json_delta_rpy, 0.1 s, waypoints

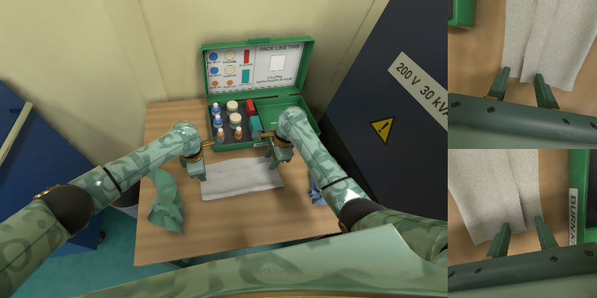R 444 -253 25, -1 11 -99, 100 -2 -1, 42. L 448 -4 26, 0 -13 -99, -100 2 0, 42. Base. Head -11 56. Camera 111 -14 659, 55 -11 -83, -20 -98 0

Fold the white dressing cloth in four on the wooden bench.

{"right": {"position": {"x": 5.9, "y": 0.0, "z": 0.1}, "rotation": {"roll": -0.3, "pitch": -0.3, "yaw": 0.0}}, "left": {"position": {"x": 5.6, "y": -0.1, "z": -1.1}, "rotation": {"roll": 0.7, "pitch": -0.4, "yaw": -0.1}}, "base": {"forward": -0.1, "left": 0.1, "turn_left": 0.0}, "head": {"pan": 1.0, "tilt": -0.1}}
